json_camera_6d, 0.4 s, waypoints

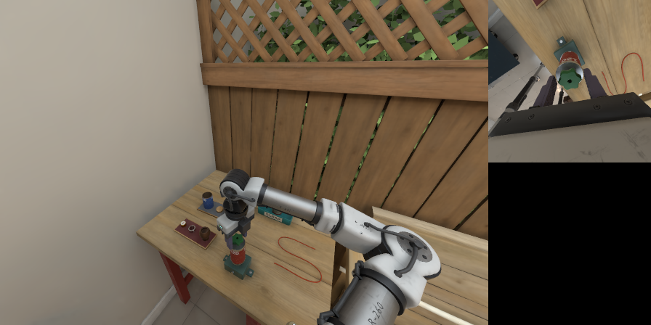R -23 250 536, 0 86 50, 73 -35 60, 52. Base. Camera 651, 0 -86 -50
{"arm": {"position": [-0.023, 0.250, 0.536], "rotation": [-0.688, -0.367, 0.626, 0.726, -0.346, 0.595], "gripper": 0.052}, "base": [0.000, 0.000, 0.000]}

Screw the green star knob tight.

{"arm": {"position": [-0.023, 0.250, 0.536], "rotation": [-0.689, -0.366, 0.625, 0.724, -0.346, 0.596], "gripper": 0.024}, "base": [0.000, 0.000, 0.000]}
